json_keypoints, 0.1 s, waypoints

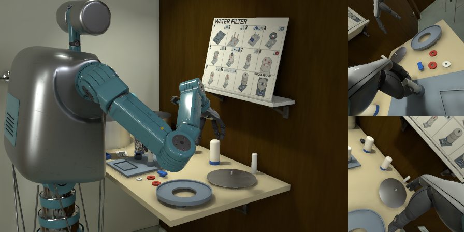R 491 -241 195, 0 0 -100, 98 17 0, 96, tips 15 -12 123, 21 106 124, 4 106 125. L 413 60 86, 2 -3 -100, -55 84 -3, 15, tips 15 -33 124, 24 -64 125, 6 -62 126. Base. Camera -384 -1378 618, 52 82 -23, 84 -54 1
{"right": {"points": [491.4, -240.4, 315.4, 434.1, -251.1, 195.5, 548.3, -230.9, 195.3], "thumb": [15.1, -12.0, 123.1], "index": [21.2, 105.6, 124.2], "middle": [4.1, 106.3, 125.3]}, "left": {"points": [411.1, 63.1, 206.2, 403.9, 74.4, 85.7, 423.0, 45.1, 86.9], "thumb": [14.9, -32.8, 124.4], "index": [23.9, -63.6, 125.3], "middle": [5.8, -61.9, 125.5]}, "base": [0.0, 0.0, 0.000]}

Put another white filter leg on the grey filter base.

{"right": {"points": [490.6, -239.9, 314.7, 433.3, -250.6, 194.8, 547.5, -230.4, 194.6], "thumb": [15.0, -12.0, 123.1]}, "left": {"points": [411.5, 63.2, 205.6, 402.1, 77.8, 85.0, 425.4, 42.1, 86.3], "thumb": [15.1, -28.3, 124.6], "index": [24.0, -67.1, 125.5], "middle": [5.8, -65.3, 125.7]}, "base": [0.1, -0.4, 0.000]}
